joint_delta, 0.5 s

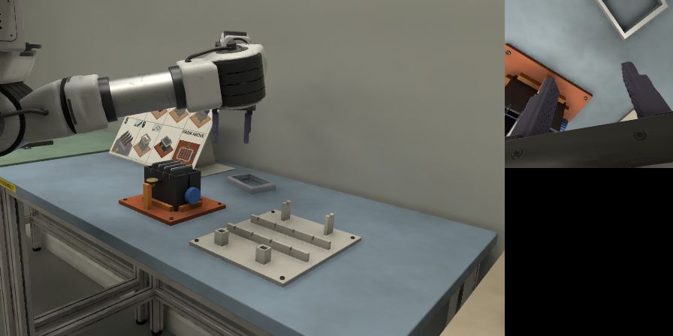R joints 47 100 -82 90 -80 98 0, 785 -12 146, 0 1 -100, 70 -72 -1, 66. Torso joints 564. Base. Camera -67 -678 346, 79 56 -25, 58 -81 4

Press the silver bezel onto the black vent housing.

R394488474298461502177538
